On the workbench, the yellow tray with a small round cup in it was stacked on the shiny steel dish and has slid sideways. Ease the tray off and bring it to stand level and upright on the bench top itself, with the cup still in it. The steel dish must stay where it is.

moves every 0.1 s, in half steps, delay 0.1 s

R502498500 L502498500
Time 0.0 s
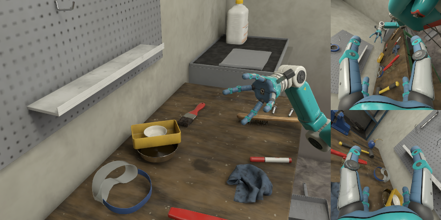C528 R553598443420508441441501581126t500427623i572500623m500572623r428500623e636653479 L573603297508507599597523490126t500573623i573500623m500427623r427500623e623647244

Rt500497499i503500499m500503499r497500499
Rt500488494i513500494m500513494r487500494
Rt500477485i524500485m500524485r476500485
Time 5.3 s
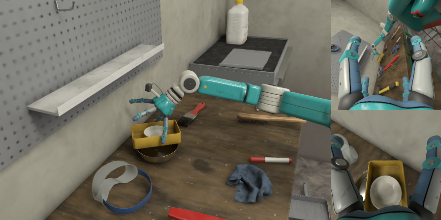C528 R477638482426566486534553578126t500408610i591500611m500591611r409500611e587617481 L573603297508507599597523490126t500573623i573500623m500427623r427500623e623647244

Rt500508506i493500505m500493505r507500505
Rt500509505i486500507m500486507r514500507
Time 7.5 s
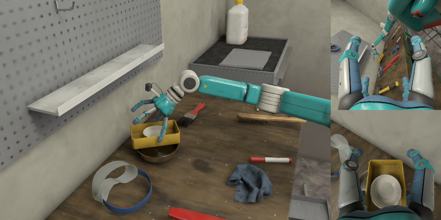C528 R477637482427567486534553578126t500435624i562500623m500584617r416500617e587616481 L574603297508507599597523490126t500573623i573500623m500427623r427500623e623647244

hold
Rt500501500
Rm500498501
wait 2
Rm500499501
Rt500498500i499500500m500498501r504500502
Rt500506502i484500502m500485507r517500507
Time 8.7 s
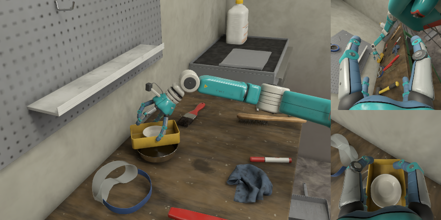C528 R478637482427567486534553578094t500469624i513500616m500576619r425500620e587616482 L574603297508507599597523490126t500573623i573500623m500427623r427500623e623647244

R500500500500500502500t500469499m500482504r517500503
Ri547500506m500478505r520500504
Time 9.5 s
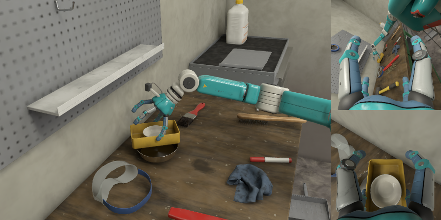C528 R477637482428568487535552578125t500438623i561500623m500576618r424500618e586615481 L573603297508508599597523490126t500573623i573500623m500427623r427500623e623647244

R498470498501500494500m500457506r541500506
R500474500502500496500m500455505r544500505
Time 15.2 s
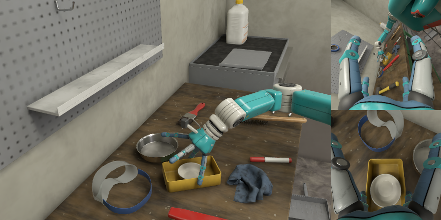C528 R507647439430571488538550578126t500398602i600500605m500588615r412500615e601619488 L574603297508507599597523490126t500573623i573500623m500427623r427500623e623647244

Rm500511490r489500491
R502498502m500512489r488500489
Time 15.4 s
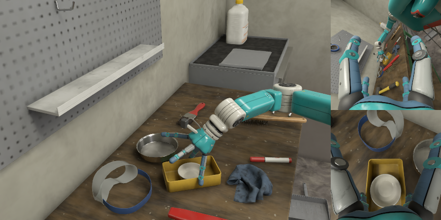C528 R507648439430571488538550578126t500398603i601500604m500592612r408500612e601619488 L574603297508507599597523490126t500573623i573500623m500427623r427500623e623647244

R502484502m500512488r488500488
R506462501m500509491r492500492
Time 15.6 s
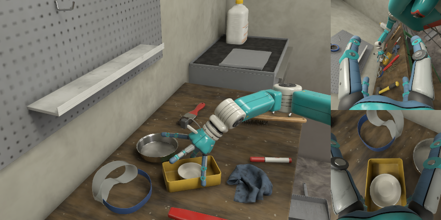C528 R507647439430571488538550578126t500398603i601500603m500599606r401500606e601619488 L573603297508507599597523490126t500573623i573500623m500427623r427500623e623647244

R514438503m500504495
R524422504m500502498r498500498
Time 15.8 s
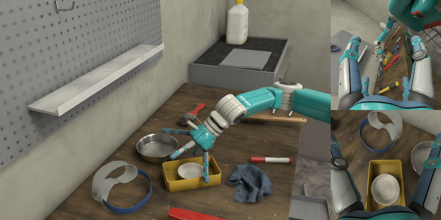C528 R508641440430571488538550578126t500398603i602500603m500602602r398500602e602616489 L573603297508507599597523490126t500573623i573500623m500427623r427500623e623647244

R541422506
R551430509m500502498
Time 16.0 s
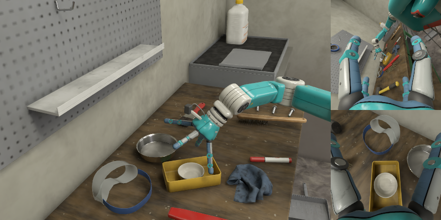C528 R512632440430571488537550578126t500398603i602500602m500602602r397500602e604613490 L573603297509507599597523490126t500573623i573500623m500427623r427500623e623647244

R551446509
R543464508
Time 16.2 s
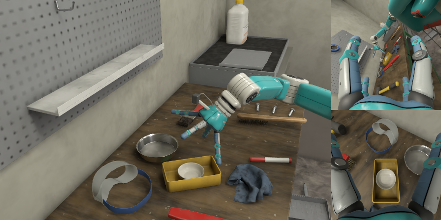C528 R518626441430571488538550578126t500398603i603500602m500603602r397500602e607613491 L574603297509507599597523490126t500573623i573500623m500427623r427500623e623647244

R529480505
R514490503
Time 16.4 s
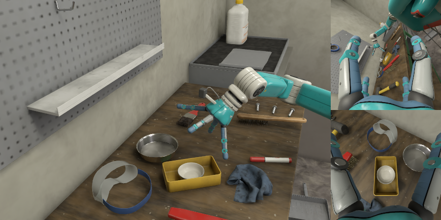C528 R521624442430571488538550578126t500398603i603500602m500603602r397500602e608614492 L574603297509507599597523490126t500573623i573500623m500427623r427500623e623647244

R506494501
hold
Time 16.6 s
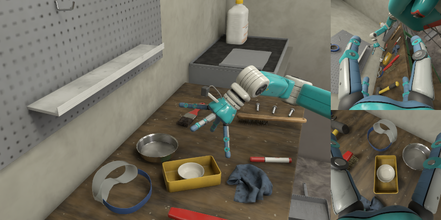C528 R521624442430571488538550578126t500398603i603500602m500603602r397500602e609615492 L574603297508507599597523490126t500573623i573500623m500427623r427500623e623647244

hold
hold
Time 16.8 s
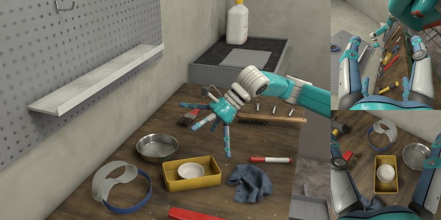C528 R522624442430571488538550578126t500398603i603500602m500603602r397500602e609615492 L574603297508507599597523490126t500573623i573500623m500427623r427500623e623647244

hold
hold
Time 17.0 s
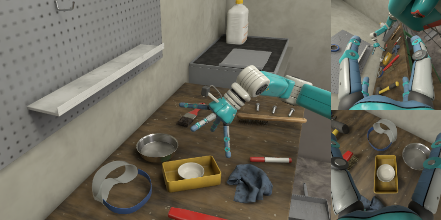C528 R522624442430571488538550578126t500398603i603500602m500603602r397500602e609615492 L574603297508507599597523490126t500573623i573500623m500427623r427500623e623647244

hold
hold
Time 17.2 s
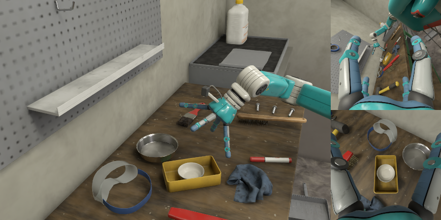C528 R522624442430571488538550578126t500398603i603500602m500603602r397500602e609615492 L574603297508507599597523490126t500573623i573500623m500427623r427500623e623647244

hold
hold
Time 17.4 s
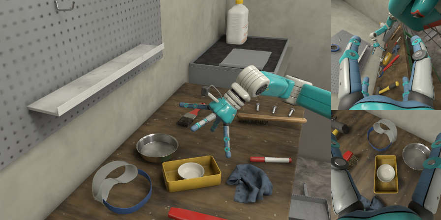C528 R522624442430571488538550578126t500398603i603500602m500603602r397500602e609615492 L574603297508507599597523490126t500573623i573500623m500427623r427500623e623647244

done
